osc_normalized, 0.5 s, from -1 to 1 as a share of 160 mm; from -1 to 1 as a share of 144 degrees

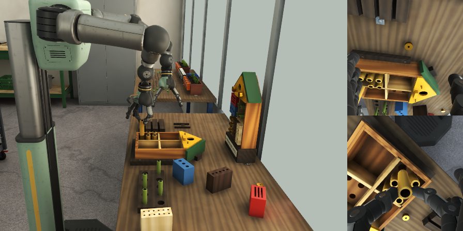R 373 3 162, -6 6 -100, -72 69 8, 17, tips 0 -18 144, 23 77 145, 0 16 146, -23 78 145. L 504 200 181, 2 -31 -95, 100 6 0, 126, tips 0 75 145, 23 -74 147, 0 -74 147, -23 -74 147. Base. Camera 380 -1327 659, 10 94 -33, 100 -9 4

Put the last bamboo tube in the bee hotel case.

[0.001, 0.026, -0.220, 0.000, 0.000, 0.000, 0.97, 0.000, 0.000, 0.000, 0.000, 0.000, 0.000, 0.000, 0.000, 0.000, 0.000, 0.000, 0.000, 0.001, -0.004, 0.000, 0.000, 0.000, 0.000, -1.00, 0.000, 0.000, 0.000, 0.000, 0.000, 0.000, 0.000, 0.000, 0.000, 0.000, 0.000, 0.000, 0.000, 0.000, 0.000]
